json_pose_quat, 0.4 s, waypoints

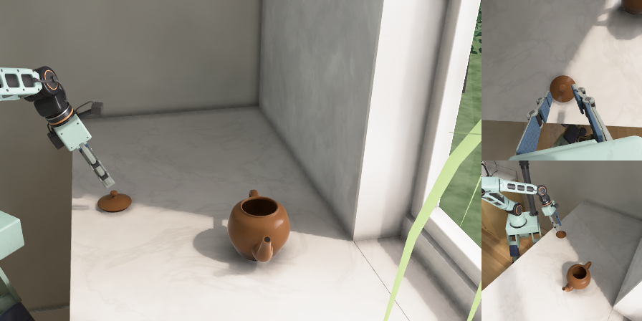R 224 328 95, 23 36 -90, 86 -51 1, 49. Camera 1169 -593 809, -45 76 -46, 85 52 2
{"arm": {"position": [0.224, 0.328, 0.095], "rotation": [0.103, -0.847, -0.484, -0.192], "gripper": 0.049}}

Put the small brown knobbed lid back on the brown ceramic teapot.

{"arm": {"position": [0.236, 0.347, 0.047], "rotation": [0.104, -0.845, -0.488, -0.191]}}
